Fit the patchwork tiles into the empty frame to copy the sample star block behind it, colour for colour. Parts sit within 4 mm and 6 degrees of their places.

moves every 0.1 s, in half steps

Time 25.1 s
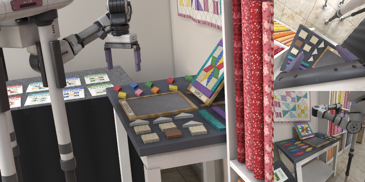C516 R481591649500600500416500554110e475554736

hold
B500500497
B500500489
B501499478
B501499467
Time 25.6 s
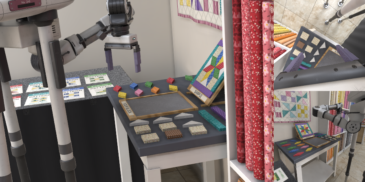C516 R482590644500600500418500557110e479554733

B501498458
B501498449
B502498440
B502498433
B502498429
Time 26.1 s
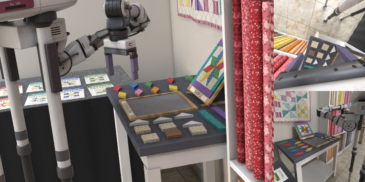C516 R481591620500600500432500574110e495554709

B501498426
B502498423
B502497422
B502497424
B502497427
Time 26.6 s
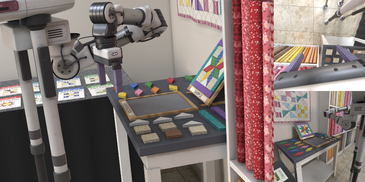C516 R471591590500600500456500590110e510554671

B502498431
B501498437
B501498444
B501498452
B501499462
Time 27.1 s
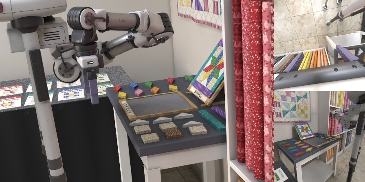C516 R458591569500600500476500597110e514554639

B501500472
B501500483
hold
hold
hold
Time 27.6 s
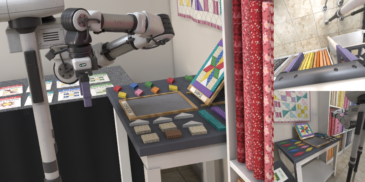C516 R456591566500600500480500598110e514554631

hold
hold
R512504511500498500460
R528508525500492500460
R553516543500482500460
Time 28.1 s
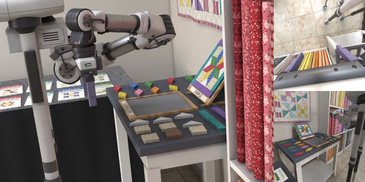C516 R460592569500600500476500597103e516555634

R570524560500474500500
R582532571500468500460e512500630
R587538574500462500460e502500637
R588540576502460499500e497518628
R590544575502460499500
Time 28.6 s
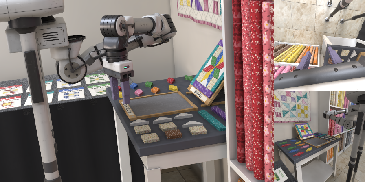C516 R482601588500600500446500584050e518559666

R589544573500462500500
R587542574500462500500
R588542576502460499500
R588544576502460499500
R589544573499460498500
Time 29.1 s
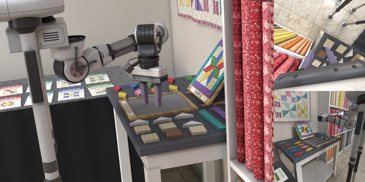C516 R506613609499600500419500559041e512569695

R589542573499462498500
R587542574502462499500
R587542574502460499500
R589540573500460500500
R589538573499462498500
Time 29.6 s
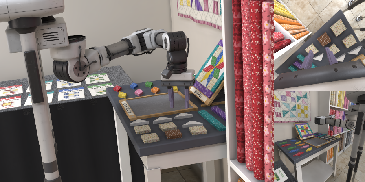C516 R530625629499600499403500526041e502577712

R587536574501462498500e476526530
R587534574501462498500
R587540572500460500500
R584546569500462500500
R572548558501466498500
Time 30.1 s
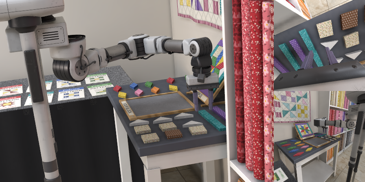C516 R552636649499600500400499490041e497583719

R555544544501470498500
R533530526499480498500
R516518512500490500500
hold
hold
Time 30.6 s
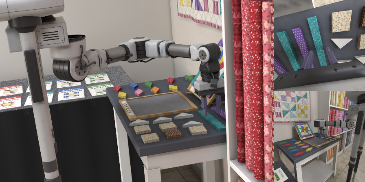C516 R559642654500600500403500478041e496586719

hold
R500500500
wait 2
R499512502499500498500
R497526505
R497528505
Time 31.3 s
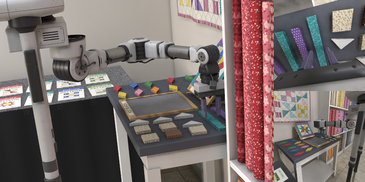C516 R558644654501600500403501478041e496587719

R501520502
R500510500
hold
hold
R500500500500500500482
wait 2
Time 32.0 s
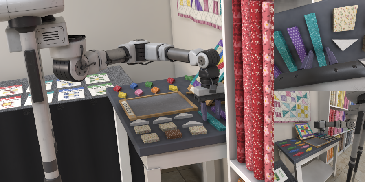C516 R558647655501600500403501478041e495589720

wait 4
R500500500500500500496
hold
hold
R500476500
R497454505
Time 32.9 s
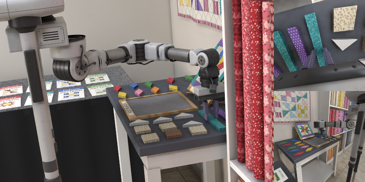C516 R558645655501600500403501478026e495588720

R484444524500492500500
R470448545500484500500
R454458570500472500500
R441474589501460502500e418494560
R436488599501452502500e407502559
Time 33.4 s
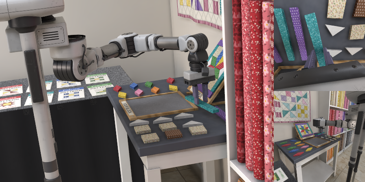C516 R549633669501600500409501459026e483582730

R436496599501450502500e402502555
R438498598501448502500e401500547
R438500598500448500500
R436502599500450500500
R436500599500450500500
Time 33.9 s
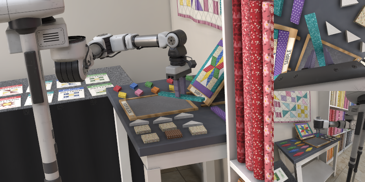C516 R532633695501600500438501422026e455583742

R436500599501450502500
R436500599501450502500e399508512
R438500598501448502500
R438504598500448500500
R438512598500450500500
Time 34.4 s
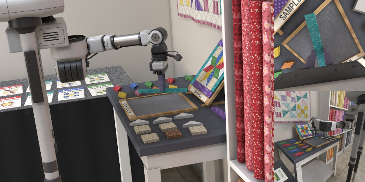C516 R514633722500600500481500402026e428584745

R441518593500452500500
R450522578501456502500
R462524560502462501500
R477520536502476499500
R489512518500486500500
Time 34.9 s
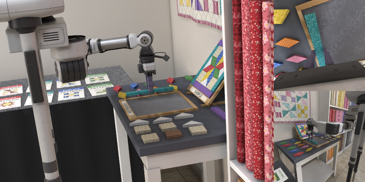C516 R502639740500600500518500402026e412587743

hold
hold
hold
hold
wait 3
R500510500
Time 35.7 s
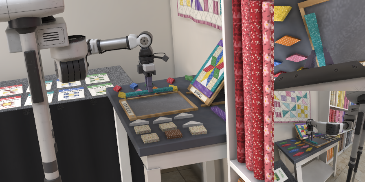C516 R502639741500600500520500402026e412587743

R500520500
R498522501
R498520501
R500516500
R501512502
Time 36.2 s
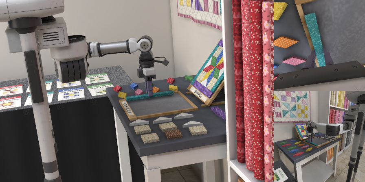C516 R502645741500600500520500402026e412589743

R497508503
R495504504
hold
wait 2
R500500500500500500510
R500500500500500500508
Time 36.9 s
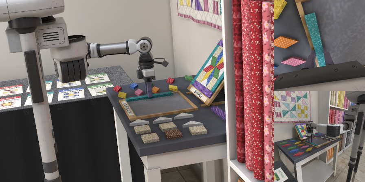C516 R501646742500600500520500402026e411590742

hold
hold
hold
hold
hold
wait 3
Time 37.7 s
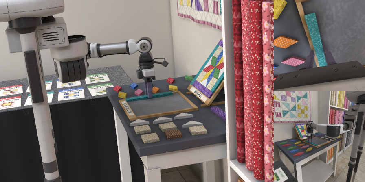C516 R501646742500600500520500402034e411590742

R500482500
R505466494500500500537e507488502
R518458476500506500500e518488505
R532462453500512500500
R549472427500522500500
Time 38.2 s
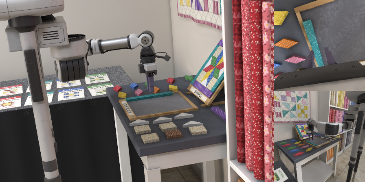C516 R505638737500600500516500401043e415587743

R560482409500532500500
R568490402500538500500
R570496399500538500500
R572500399500538500500
R573502403500540500500
